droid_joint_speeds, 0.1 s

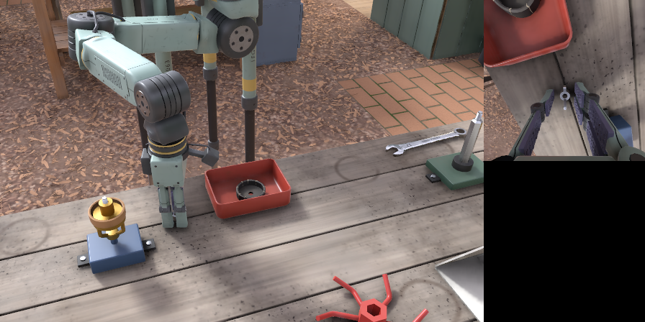R joints 93 101 -85 97 -78 94 -53, 600 -358 20, 0 0 -100, 85 -53 0, 36. Torso joints 605. Camera 1230 -616 648, -67 43 -61, 54 84 0

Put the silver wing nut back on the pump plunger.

[0.01, 0.03, -0.02, 0.06, -0.06, -0.02, 0.05, 1.00, 0.000]
